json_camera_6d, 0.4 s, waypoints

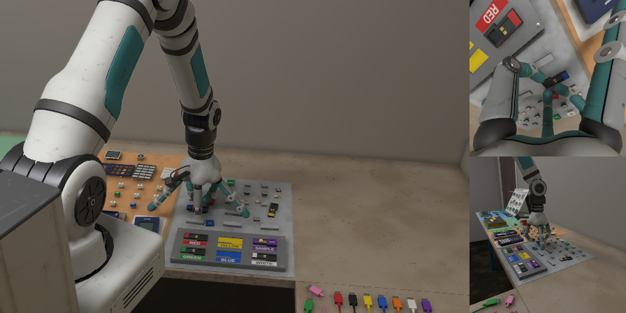R -85 121 1299, -5 85 52, 5 -52 85, 24, tips 0 -20 133, 112 -36 130, 12 16 133, -11 16 133, -112 -36 130. Base. Camera 822, 4 -85 -53
{"arm": {"position": [-0.085, 0.121, 1.299], "rotation": [-0.997, -0.068, 0.022, 0.054, -0.517, 0.854], "gripper": 0.024, "thumb": [0.000, -0.020, 0.133], "index": [0.112, -0.036, 0.130], "middle": [0.012, 0.016, 0.133], "ring": [-0.011, 0.016, 0.133], "little": [-0.112, -0.036, 0.130]}, "base": [0.000, 0.000, 0.000]}

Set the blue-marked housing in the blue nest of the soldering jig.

{"arm": {"position": [-0.085, 0.114, 1.309], "rotation": [-0.997, -0.074, 0.035, 0.069, -0.524, 0.849], "gripper": 0.023, "thumb": [0.000, -0.021, 0.132], "index": [0.114, -0.037, 0.128], "middle": [0.011, 0.016, 0.133], "ring": [-0.012, 0.017, 0.133], "little": [-0.112, -0.036, 0.129]}, "base": [0.000, 0.000, 0.000]}
